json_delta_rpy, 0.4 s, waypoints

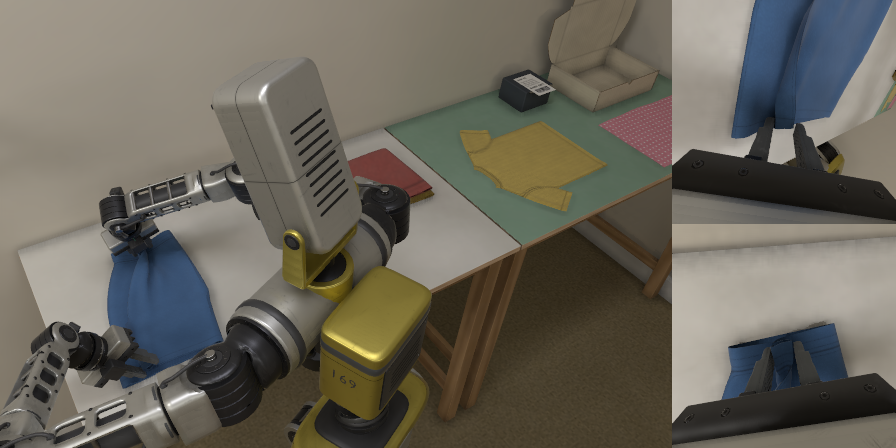R 608 -87 25, 24 -36 -90, -39 -89 25, 28. L 352 143 27, -26 -59 -76, -31 -70 64, 28. Base. Camera -341 577 1100, 39 -63 -67, -83 -56 4

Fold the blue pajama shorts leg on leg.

{"right": {"position": {"x": 0.5, "y": 2.3, "z": 1.2}, "rotation": {"roll": 0.0, "pitch": -0.1, "yaw": -0.1}}, "left": {"position": {"x": 1.0, "y": 2.0, "z": 0.4}, "rotation": {"roll": 0.1, "pitch": 0.0, "yaw": 0.0}}}
